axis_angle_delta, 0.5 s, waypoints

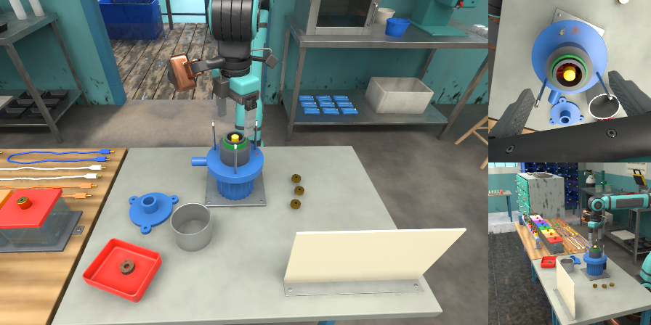R 389 -53 235, 0 0 -100, 82 58 0, 96. Camera 927 -60 582, -75 4 -66, 4 100 2

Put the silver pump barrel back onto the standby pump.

position: 6.2 -4.2 0.8; rotation: 0.00 0.00 1.00 20.7; gripper: 10.5
